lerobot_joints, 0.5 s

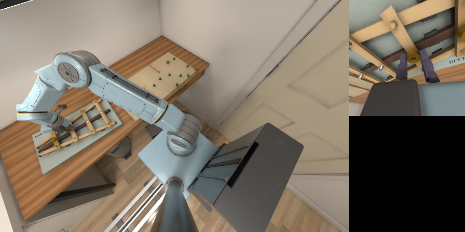R joints -18 58 37 78 -55 66 -111, 548 375 935, 0 0 -100, 42 91 0, 25. Torso joints 580. Base. Camera -17 140 1546, 30 -32 -90, -72 -69 0
{"j1.pos": -17.8, "j2.pos": 57.8, "j3.pos": 36.6, "j4.pos": 78.3, "j5.pos": -55.2, "j6.pos": 65.8, "j7.pos": -110.6, "grip.pos": 35, "t1.pos": 580.0, "forward.pos": 0.0, "left.pos": 0.0, "turn_left.pos": 0.0}

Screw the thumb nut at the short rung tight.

{"j1.pos": -23.5, "j2.pos": 55.6, "j3.pos": 27.8, "j4.pos": 78.0, "j5.pos": -45.5, "j6.pos": 62.3, "j7.pos": -57.0, "grip.pos": 0, "t1.pos": 580.6, "forward.pos": 0.0, "left.pos": 0.1, "turn_left.pos": 0.0}
